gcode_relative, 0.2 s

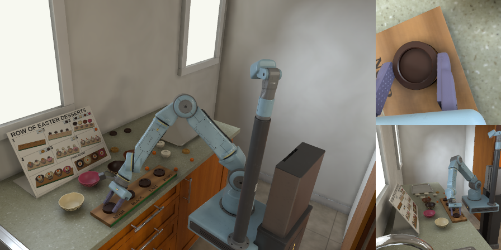R 418 467 33, 5 70 -71, 100 -7 0, 54. Base. Camera -422 1034 884, 56 -71 -43, -76 -64 7

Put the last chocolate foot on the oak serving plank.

G91 G1 X0.0 Y0.0 Z0.0 A0.0 B0.0 C0.0 S61.4
